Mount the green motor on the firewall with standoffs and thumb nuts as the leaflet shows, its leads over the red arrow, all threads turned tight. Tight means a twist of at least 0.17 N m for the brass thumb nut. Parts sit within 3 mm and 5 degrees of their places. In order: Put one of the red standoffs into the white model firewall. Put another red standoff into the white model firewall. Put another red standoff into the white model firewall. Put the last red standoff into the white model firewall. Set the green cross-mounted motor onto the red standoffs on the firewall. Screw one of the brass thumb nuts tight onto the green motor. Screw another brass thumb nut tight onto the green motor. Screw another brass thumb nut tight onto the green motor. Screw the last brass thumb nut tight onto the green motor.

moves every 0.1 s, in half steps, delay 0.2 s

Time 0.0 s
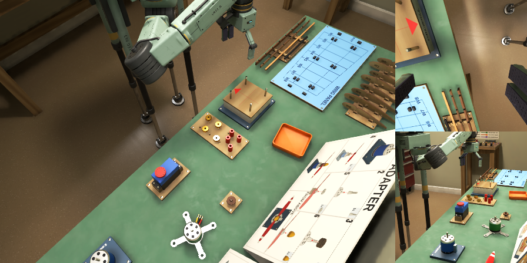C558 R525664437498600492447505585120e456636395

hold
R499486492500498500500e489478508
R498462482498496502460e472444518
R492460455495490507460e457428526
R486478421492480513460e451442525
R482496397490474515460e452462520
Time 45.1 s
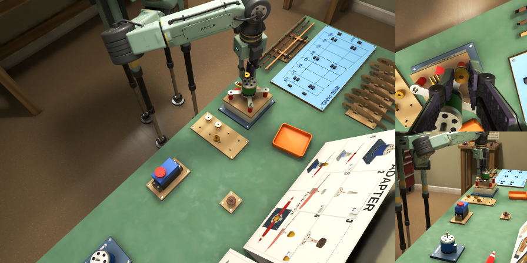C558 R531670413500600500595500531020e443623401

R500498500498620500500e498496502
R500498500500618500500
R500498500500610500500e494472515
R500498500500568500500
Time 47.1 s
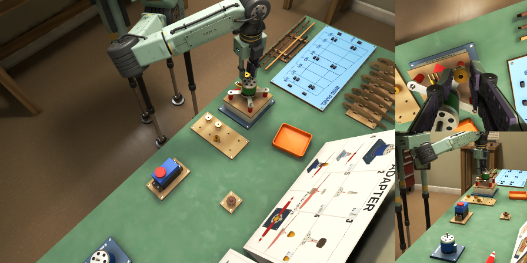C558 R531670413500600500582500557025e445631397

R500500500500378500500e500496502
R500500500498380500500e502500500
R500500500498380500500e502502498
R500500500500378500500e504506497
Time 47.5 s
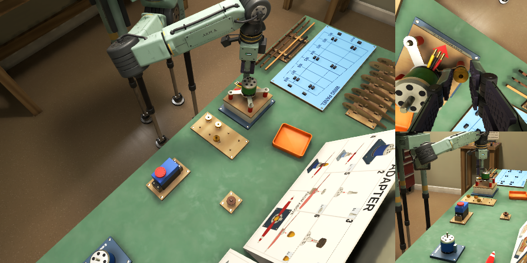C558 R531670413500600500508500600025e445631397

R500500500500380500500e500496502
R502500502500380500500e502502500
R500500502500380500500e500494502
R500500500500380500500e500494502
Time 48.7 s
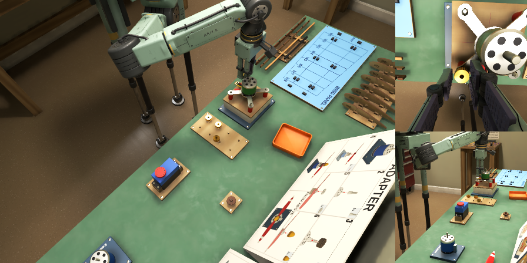C558 R531670413500600500444500417025e446632397

R500500500500482500500
R500500500500546500500e491476509
R500500500500594500500e484454518
R500500500500618500500e483448522
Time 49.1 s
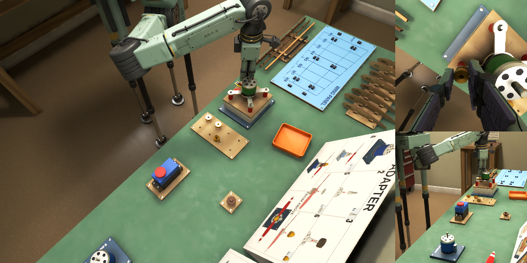C558 R531670413500600500491500400021e446633397

R500500500500624500500
R500500500500622500500e493480509
R500500500500622500500e498498500
R500500500500620500500e500500500
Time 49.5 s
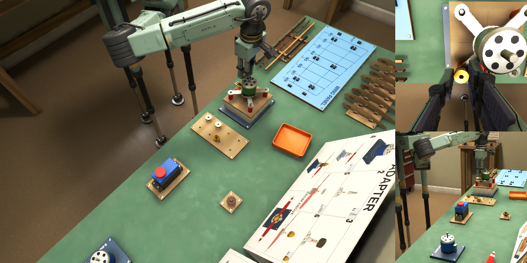C558 R531670413500600500424500435021e443623401

R500500502500622500500e500504498
R500500500500622500500e500502500
R500500500500620500500e498498500
R500500500500624500500e500504498
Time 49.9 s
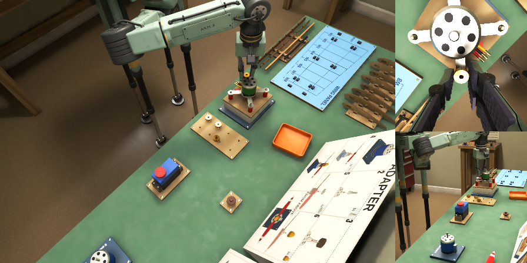C558 R531670413500600500402500517020e443623401

R500500500500624500500e500500500
R500500500500624500500e498500500
R500500500500622500500e498500500
R500500500500622500500e498498500
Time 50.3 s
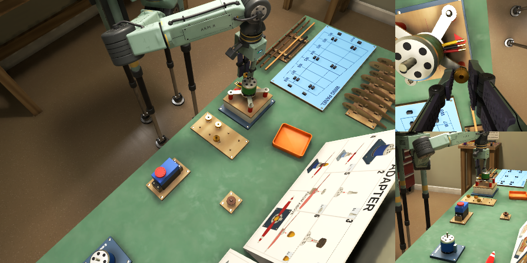C558 R531670413500600500441500581020e443623401

R502500500500620500500e500502498
R502500500500624500500e498502498
R502500500500622498500e500498502
R502498500500622498500e500504498
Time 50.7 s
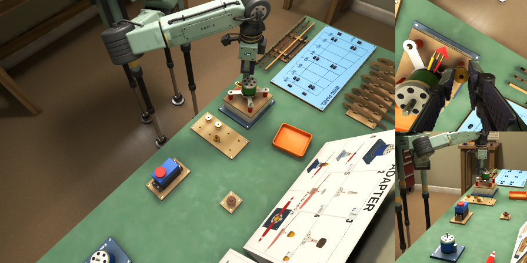C558 R531670413500600500525500597020e443623401

R502498500500624500500e500500500
R502498500500622500500e500496502
R502498500500622500500e500500500
R500498500500622500500e500498500
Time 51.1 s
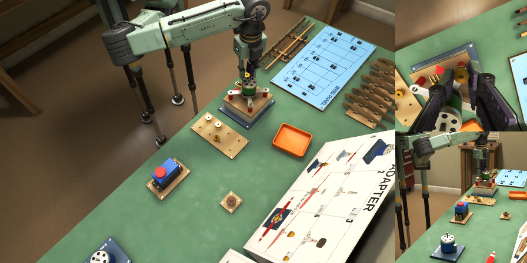C558 R531670413500600500591500542020e443623401

R500498500500622500500e500504498
R500498500498622500500
R500498500498614500500
R500498500500574500500
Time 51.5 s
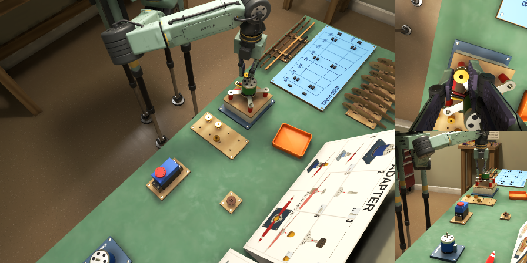C558 R531670413500600500585500447020e443623401

R500498500500528500500
hold
hold
hold
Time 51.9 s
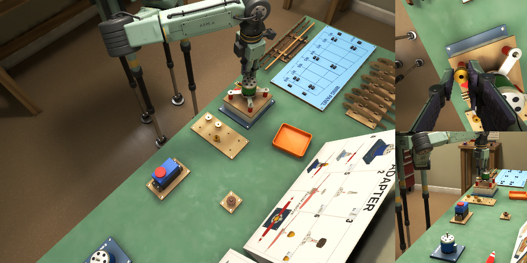C558 R531670413500600500545500411020e442618403

hold
hold
R500496500
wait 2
R500498500500498500510
R500498502500488500504
R500498502500448500500
R500498502500406500500e507540479
R500498500500384498500
R500498500500378498500
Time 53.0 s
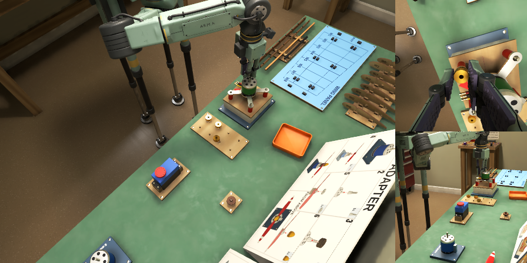C558 R531670413500600500558500419020e442620402

R500500500500378500500e514546482
R500502500500380502500e507514495
R500500498498378500500e500500500
R500500500500380500500e500500500
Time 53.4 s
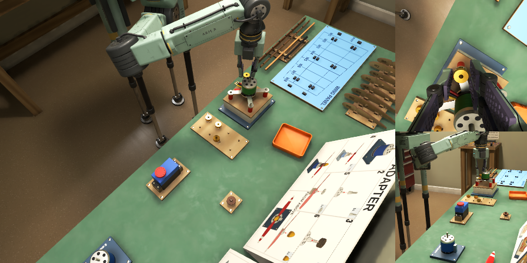C558 R531670413501600500600499491025e445631397

R500500500500380500500e498494502
R500500500500378500500e500502500
R498500500500378500500e498498500
R500500500500380500500e504506497
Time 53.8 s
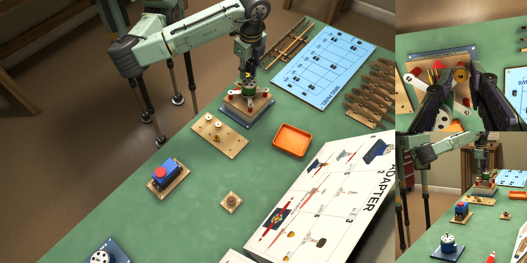C558 R531670413500600500570500571025e445631397

R500500500498378500500e500500500
R500500500500380500500e504502499
R500500500500378500500e500498500
R500500500500376500500e498498500
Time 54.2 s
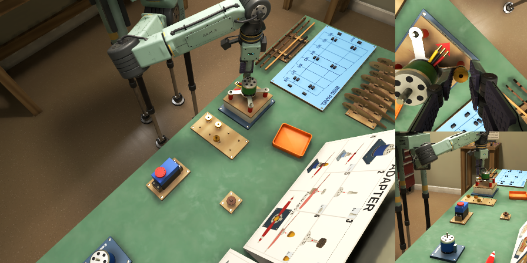C558 R531670413500600500490500600025e445632397

R500500500500378500500e502502500
R502500502500378500500e500496502
R502500502500378500500e502500500
R500500500500380500500e498496500
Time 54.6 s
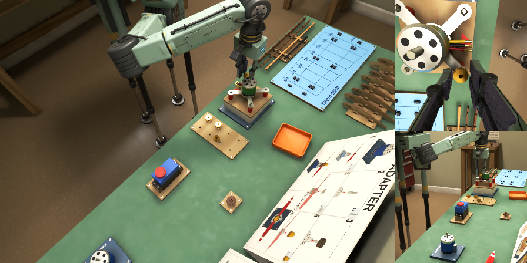C558 R531670413500600500417500556025e445631397

R500500500500378500500e498498500
R500500500500376500500e498500500
R500500500500378500500e500506498
R500500500500378500500e500504498
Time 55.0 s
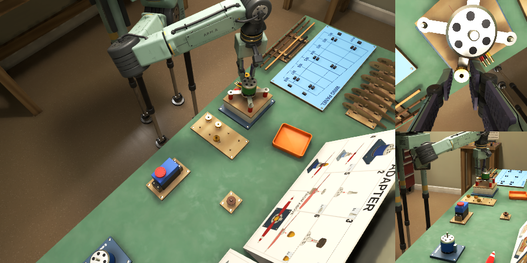C558 R531670413500600500402500482025e445631397

R500500500500380500500e505518493
R500500502500386500490e502506498
R500500500500430500500e496494503
R498500498500484500500
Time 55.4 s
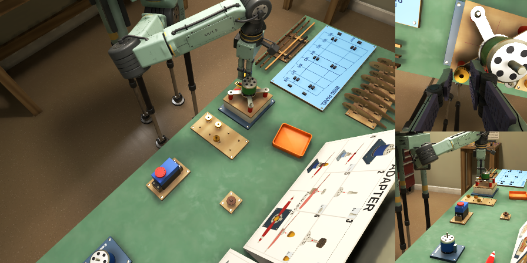C558 R531670413500600500462500408025e446633397

R498500500500546500500e493476509
R500500500500594500500e486458516
R500500500500620500500e483448522
R500498500500622500500e490466515
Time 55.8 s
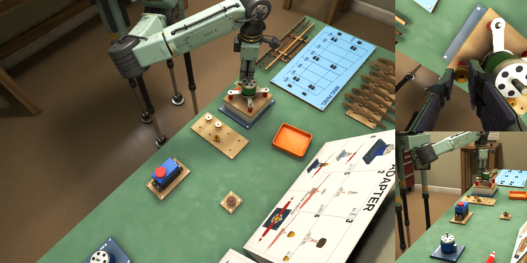C558 R531670413500600500487500401021e445630398

R500498500500622500500
R500498500500622500500e498498500
R500498500500622500500e501508496
R500498500500620500500e500502498
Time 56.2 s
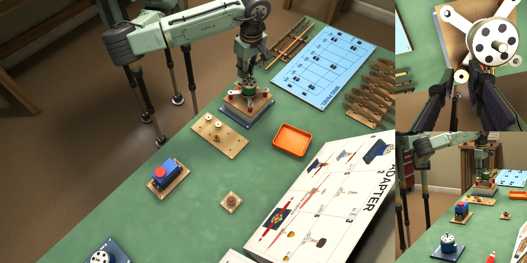C558 R531670413500600500412500453021e443622401

R500498500500624500500e500500500
R500498500500624500500
R500498500500620500500e498500500
R498498500500622500500e501510496
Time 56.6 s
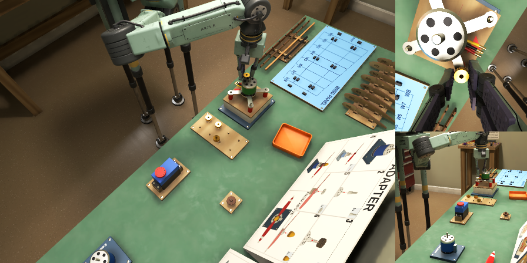C558 R531670413500600500404500529021e443623401

R500498500500620500500e502500500
R500498502500624500500e498500500
R500498502500622500500e500504498
R500498500502624500500e498500500
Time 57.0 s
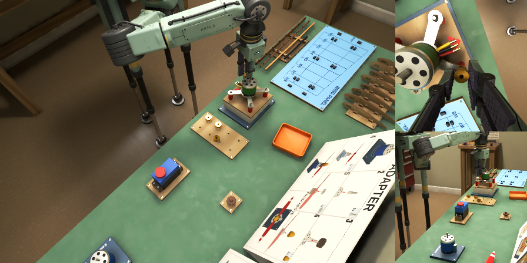C558 R531670413500600500471500596021e443623401

R500498500500622500500e498500498
R500498500500620500500e498494502
R500498500500620500500e498498500
R500498500500622498500e500506498
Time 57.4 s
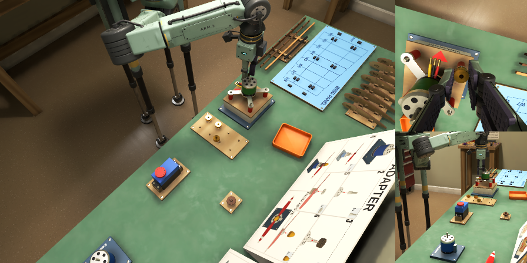C558 R531670413500600500557500583021e443623401

R500498502500624500500e498500500
R500498502500622500500e500500500
R500498502500622500500e500504498
R500498502500624500500e500500500
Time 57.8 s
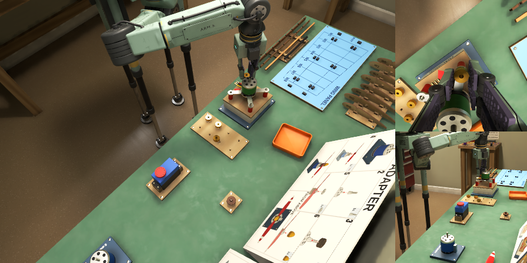C558 R531670413500600500600500509021e443623401

R500498500500620500500
R500498500500614500500
R500498500500574500500
R500498500500528500500
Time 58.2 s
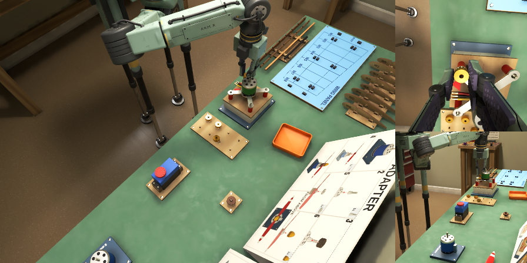C558 R531670413500600500571500429020e442621402

hold
hold
R500498502500498500510
R500498502500488500504
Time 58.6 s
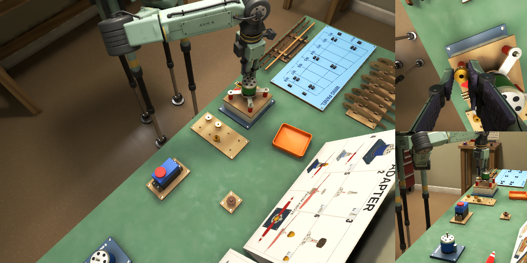C558 R531670413500600500544500410020e442618404

R500500502500448500500
R500502500500406500500e507540479
R500502500500384500500
R500500498500380500500
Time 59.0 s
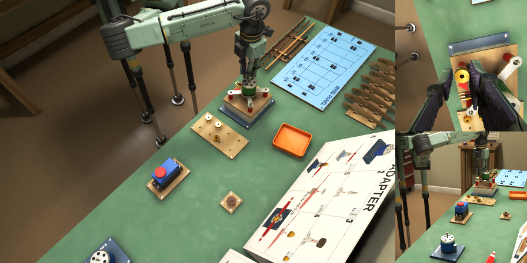C558 R531670414500600500565500424025e442620402

R500500498500376500500e515552480
R500500498500380500500e505518493
R500500500498380500500e502506498
R500500500498378500500e498496500
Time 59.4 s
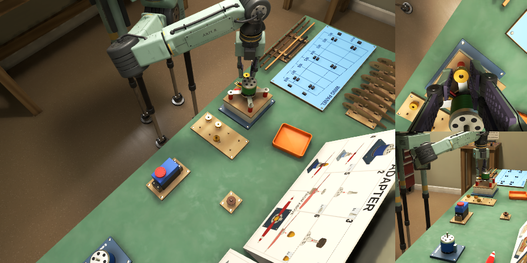C558 R531670413500600500600500501025e445631397

R500502500500380500500e498496502
R500500500500380500500e500500500
R500500500500380500500e498500500
R500500500500378500500e502500500
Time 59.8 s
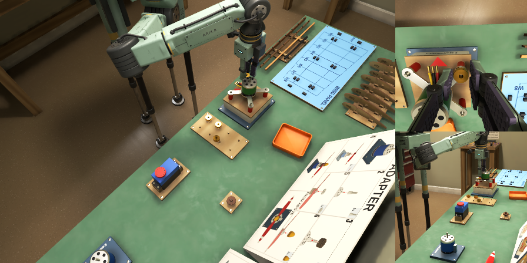C558 R531670413500600500562500578025e445631397

R500500500500378500500e498496502
R500500500500376500500e504508497
R500500500500380500500e502500500
R500500500500380500500e502500500
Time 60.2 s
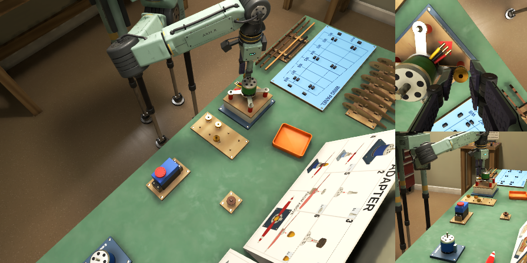C558 R531670413500600500489500599025e445631397

R500498500498380500500e500498500
R500500502500378500500e500498500
R502500502500376500500e502500500
R500500502500380500500e498494502
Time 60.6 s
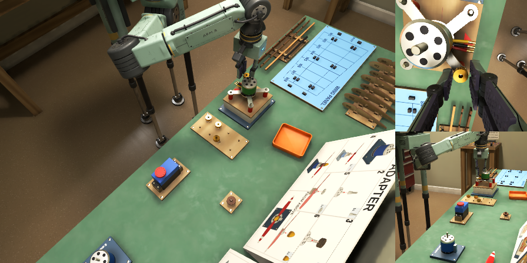C558 R531670413500600500411500546025e445632397

R500500500500378500500e502500500
R500500500500378500500e498498500
R500500500500378500500e498500500
R500500500500378500500e498500500
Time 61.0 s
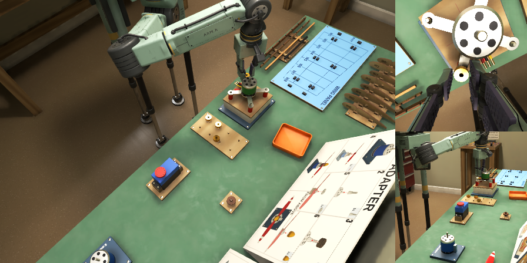C558 R531670414499600500404499471025e445631397

R500500500500378500500e505518493
R500500500500388500490
R500500500500430500500
R500502500500484500500
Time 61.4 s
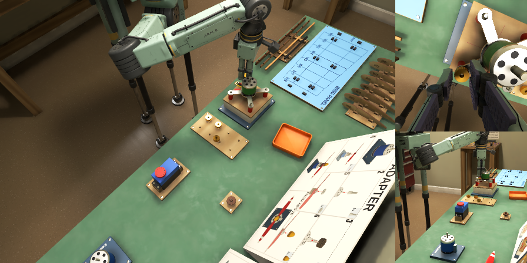C558 R531670413500600500462500408025e446632397

R500500500500546500500e491478507
R500500500500596500500e482456515
R500500500500620500500e480448519
R500500500500622500500e483448520
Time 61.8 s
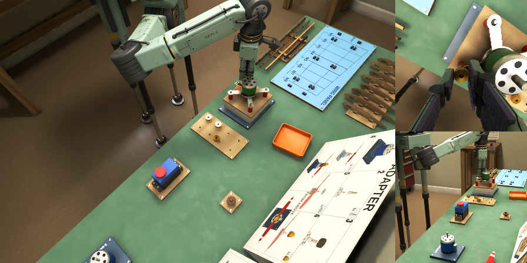C558 R531670413500600500469500405020e446635396

R500500500500622500500e485446524
R500500500500624500500e492472513
R500500500500624500500e498496502
R498500500500622500500e500500500
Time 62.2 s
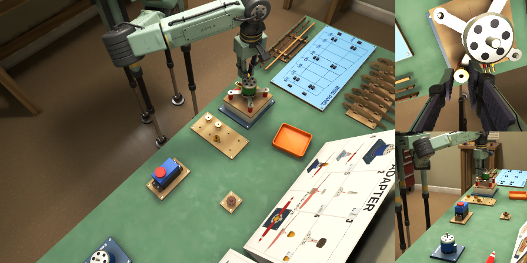C558 R531670413500600500407500463020e443624400

R498500500502620500500e498504498
R498500500502622500500
R498500500500622500500e500500500
R498500502500622502500e503508496
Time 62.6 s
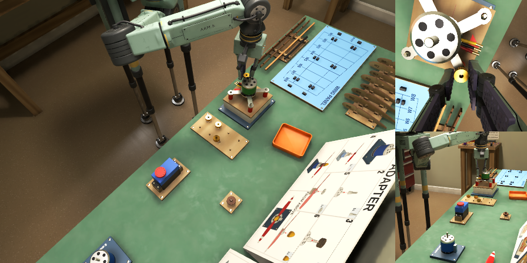C558 R531670413500600500413500549020e442623401

R500500500500622502500e502500500
R500500502502622500500e500500500
R498500500500624500500e500504498
R498500500500620500500e500500500
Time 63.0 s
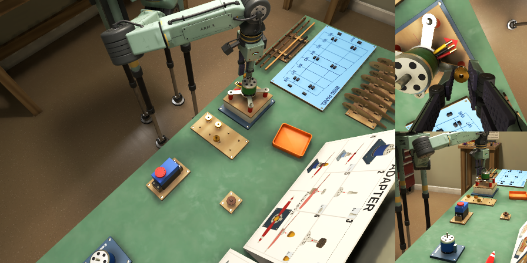C558 R531670413500600500482500598020e442623401

R500500502500620500500e500500500
R500500502502622500500e498494502
R500500500502622500500e500500500
R500500500500624500500e504506497
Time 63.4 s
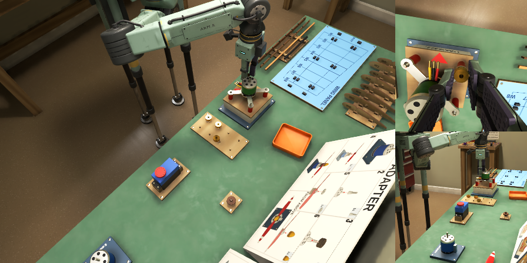C558 R531670413500600499565500576020e442623401

R500500502500620500500e500500500
R500500502500622500500e502500500
R500498502500624500500e502504498
R500498502500622500500e500502500
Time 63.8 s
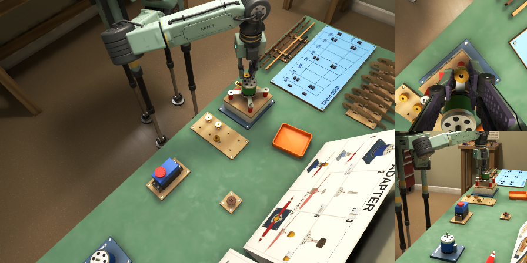C558 R531670413500600500600500498020e442623401

R500498502500624500500
R500498500500612500500
R500498500500572500500
hold
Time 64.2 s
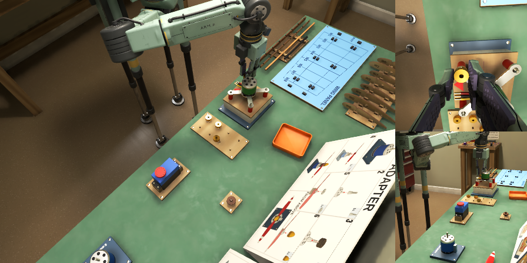C558 R531670413500600500562500422020e442621402

hold
hold
R500500502500498500510
R500500502500488500504
